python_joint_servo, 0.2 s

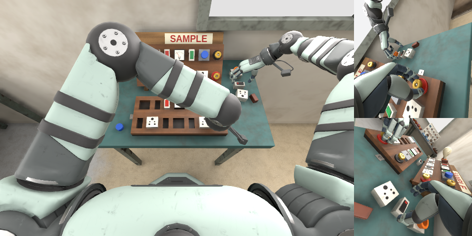R joints 114 29 5 60 -39 -60 -79, 561 -282 54, 0 1 -100, 4 100 1, 60, tips 12 3 105, 20 75 105, 5 75 105, -8 34 55. L joints 114 -17 74 104 63 21 0, 368 -169 54, 0 0 -100, -85 52 0, 21, tips 13 -22 105, 20 -55 106, 6 -56 106, -8 -34 55. Torso joints 657. Base. Head 0 63. Camera 118 -3 570, 45 0 -89, 0 -100 0
right.servo_j([1.984, 0.513, 0.088, 1.055, -0.674, -1.040, -1.380])
right.gripper.move(0.060)
right.move_thumb(0.012, 0.003, 0.105)
right.move_index(0.020, 0.075, 0.105)
right.move_middle(0.005, 0.075, 0.105)
right.move_ring(-0.008, 0.034, 0.055)
left.servo_j([1.984, -0.295, 1.289, 1.817, 1.091, 0.363, 0.006])
left.gripper.move(0.021)
left.move_thumb(0.013, -0.022, 0.105)
left.move_index(0.020, -0.055, 0.106)
left.move_middle(0.006, -0.056, 0.106)
left.move_ring(-0.008, -0.034, 0.055)
torso.move(0.657)
base.move(0.000, 0.000, 0.000)
head.move(-0.001, 1.100)

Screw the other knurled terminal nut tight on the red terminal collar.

right.servo_j([1.983, 0.512, 0.089, 1.054, -0.673, -1.041, -1.379])
left.servo_j([1.961, -0.151, 1.242, 1.869, 0.827, 0.336, -0.436])
left.gripper.move(0.003)
left.move_thumb(0.014, -0.040, 0.099)
left.move_index(0.019, -0.046, 0.103)
left.move_middle(0.005, -0.048, 0.102)
left.move_ring(-0.008, -0.034, 0.053)
